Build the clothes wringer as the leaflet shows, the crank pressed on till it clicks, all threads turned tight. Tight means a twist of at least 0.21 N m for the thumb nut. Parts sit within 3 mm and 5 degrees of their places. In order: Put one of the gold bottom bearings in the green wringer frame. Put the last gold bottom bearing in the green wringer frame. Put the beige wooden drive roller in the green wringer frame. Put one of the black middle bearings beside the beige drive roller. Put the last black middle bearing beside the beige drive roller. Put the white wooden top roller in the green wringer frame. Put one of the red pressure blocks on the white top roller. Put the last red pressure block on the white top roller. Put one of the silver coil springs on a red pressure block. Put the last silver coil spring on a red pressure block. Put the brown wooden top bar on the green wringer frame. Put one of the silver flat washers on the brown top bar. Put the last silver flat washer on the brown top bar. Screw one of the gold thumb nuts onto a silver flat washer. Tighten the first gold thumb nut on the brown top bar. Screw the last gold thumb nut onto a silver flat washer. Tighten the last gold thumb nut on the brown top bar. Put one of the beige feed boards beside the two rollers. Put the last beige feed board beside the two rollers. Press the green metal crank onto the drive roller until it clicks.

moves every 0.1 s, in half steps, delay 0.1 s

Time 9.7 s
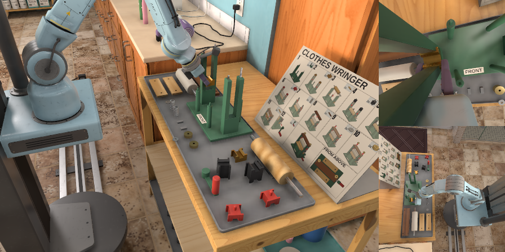C535 R520631503555582519533500406033e453517496

R500516500
R500504500
hold
hold
R500500500500500500510
R500500500500500500509
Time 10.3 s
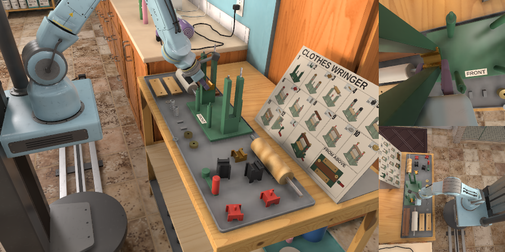C535 R520635503555582519533500406033e456520499

hold
hold
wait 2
R498500499
R498496496
R485476490500502500500
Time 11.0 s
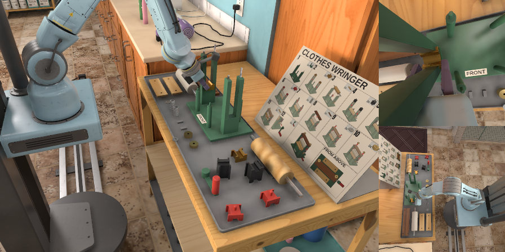C535 R520635503555582519533500406042e456520499

R464446483501504503500
R454432469507514507505
R460442449515532513500
R473460443519540515500
R484476453517536514500
